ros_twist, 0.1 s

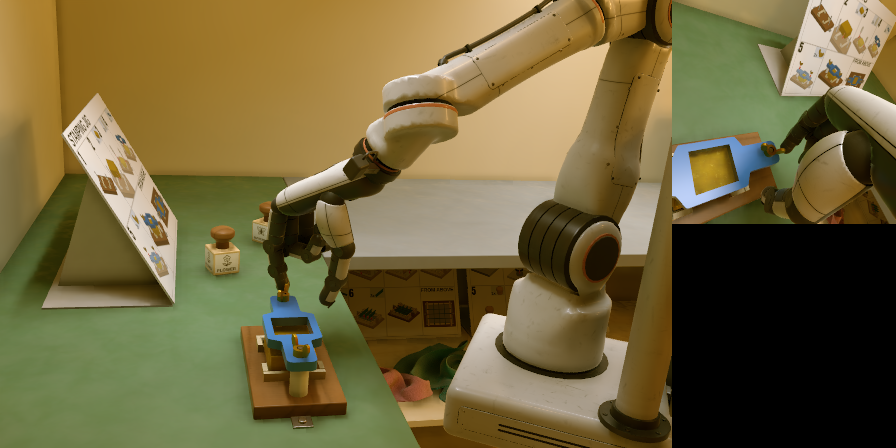R 385 231 91, 1 0 -100, 98 -21 1, 31, tips 21 31 176, 21 107 179, 9 62 106, -14 58 94, -30 55 85. Base. Camera 39 1063 467, 33 -89 -30, -93 -37 7

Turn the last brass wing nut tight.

twist: {linear: {x: -0.078, y: 0.038, z: -0.001}, angular: {x: 0.00, y: 0.00, z: 0.00}}
gripper: {position: 0.029}
thumb: {thumb_x: 0.000, thumb_y: 0.000, thumb_z: 0.000}
index: {index_x: -0.007, index_y: -0.013, index_z: -0.004}
middle: {middle_x: 0.000, middle_y: 0.000, middle_z: 0.000}
ring: {ring_x: 0.000, ring_y: 0.000, ring_z: 0.000}
little: {little_x: 0.000, little_y: 0.000, little_z: 0.000}
cmd_vel: {linear: {x: 0.000, y: 0.000}, angular: {z: 0.00}}
